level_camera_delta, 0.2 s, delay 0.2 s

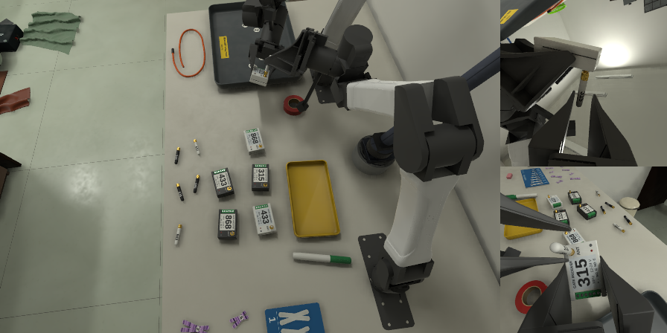R 17 556 535, -28 46 -84, -96 -20 21, 44. L 41 506 528, -91 -5 42, -33 -53 -78, 25. Camera 1477, -2 90 43, 100 2 0

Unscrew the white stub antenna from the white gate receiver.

R491495501501493505490 L499494495498507497499
